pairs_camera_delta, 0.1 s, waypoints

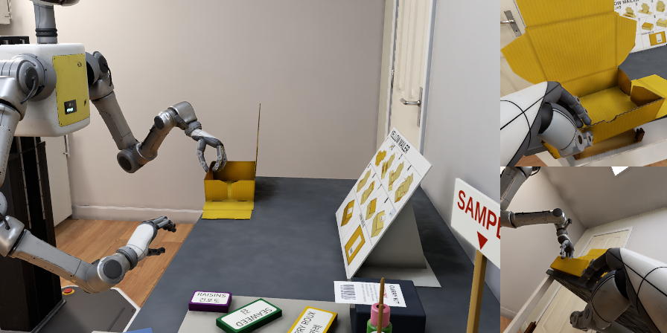R -256 213 1459, 48 23 85, 23 -96 13, 49, tips 13 18 134, 24 83 136, 6 83 135, -11 83 131. L -137 7 1718, 1 98 -18, -100 1 4, 12, tips 17 -39 132, 24 -64 134, 6 -70 134, -11 -70 131. Base. Camera 1275, -1 -97 -26

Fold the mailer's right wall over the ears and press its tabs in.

R: position x=+0 y=+0 z=+0 grip=+1 thumb thumb_x=+0 thumb_y=+0 thumb_z=+0 index index_x=+0 index_y=+0 index_z=+0 ring ring_x=+0 ring_y=+0 ring_z=+0 | L: position x=+0 y=+7 z=+2 rotation rx=-0.1 ry=+0.1 rz=+0.0 grip=+10 thumb thumb_x=-2 thumb_y=+7 thumb_z=+2 index index_x=+1 index_y=-5 index_z=+2 middle middle_x=+0 middle_y=-1 middle_z=+1 ring ring_x=+0 ring_y=+0 ring_z=+0 | base forward=+0 left=+0 turn_left=+0.0
